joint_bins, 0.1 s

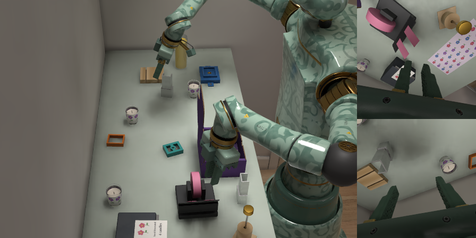R joints 113 45 -112 104 -126 84 -128, 551 -239 178, 33 -7 -94, 25 97 1, 70. L joints 136 69 -124 123 122 -98 106, 426 339 226, 17 7 -98, -42 91 0, 20. Torso joints 323. Base. Camera 571 1191 1170, -5 -76 -65, -100 6 0

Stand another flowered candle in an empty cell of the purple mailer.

121 117 130 109 132 122 120 161 128 128 128 128 128 128 128 46 128 128 128 128
